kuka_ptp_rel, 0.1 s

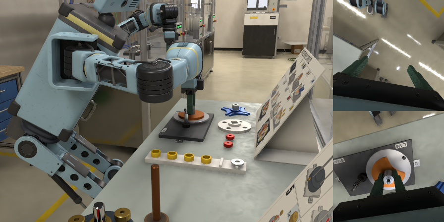R joints 118 48 -80 119 -91 97 -90, 457 -205 52, 1 0 -100, 33 94 0, 26. L joints 150 59 -94 124 -68 98 -114, 406 261 176, 0 1 -100, 0 100 1, 110. Torso joints 310. Base. Camera 310 -1318 422, 5 95 -32, 100 -5 -1

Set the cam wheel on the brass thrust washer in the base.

R: PTP_REL {A1 -0.12, A2 0.04, A3 -0.03, A4 0.03, A5 -0.12, A6 -0.11, A7 -0.01}
R: GRIP(35.5)
